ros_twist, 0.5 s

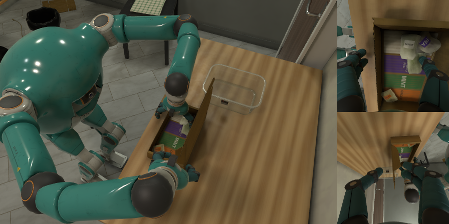R 613 -152 202, -8 62 -78, -99 -11 2, 43, tips 0 -31 145, 12 29 147, -12 30 146. L 494 75 24, -5 11 -99, 100 9 -4, 116, tips 0 68 146, 12 -65 147, -12 -65 147. Base. Camera 717 -402 818, -27 51 -82, 88 47 1

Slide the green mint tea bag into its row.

right_twist: {linear: {x: 0.000, y: 0.000, z: 0.000}, angular: {x: 0.00, y: 0.00, z: 0.00}}
right_gripper: {position: 0.044}
right_thumb: {thumb_x: 0.000, thumb_y: 0.000, thumb_z: 0.000}
right_index: {index_x: 0.000, index_y: 0.000, index_z: 0.000}
right_middle: {middle_x: 0.000, middle_y: 0.000, middle_z: 0.000}
left_twist: {linear: {x: -0.020, y: -0.066, z: -0.001}, angular: {x: -0.04, y: 0.00, z: 0.01}}
left_gripper: {position: 0.114}
left_thumb: {thumb_x: 0.000, thumb_y: -0.003, thumb_z: 0.001}
left_index: {index_x: 0.000, index_y: 0.000, index_z: 0.000}
left_middle: {middle_x: 0.000, middle_y: 0.000, middle_z: 0.000}
cmd_vel: {linear: {x: 0.000, y: 0.000}, angular: {z: 0.000}}
